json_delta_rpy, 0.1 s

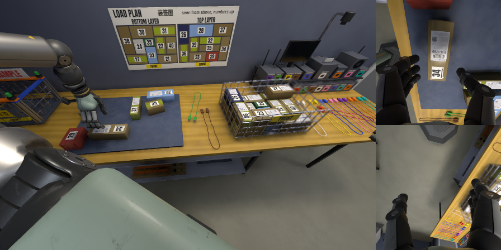R 438 -304 395, 0 0 -100, 48 88 0, 126, tips 0 -75 145, 23 74 147, 0 74 147, -23 74 147. L 314 627 145, 0 0 -100, 85 52 0, 76, tips 0 48 145, 23 -46 147, 0 -46 147, -23 -46 147. Base. Head 29 49. Camera 121 39 615, 58 32 -75, 48 -88 0

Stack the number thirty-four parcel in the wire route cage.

{"left": {"position": {"x": -0.4, "y": 0.2, "z": -19.5}}}
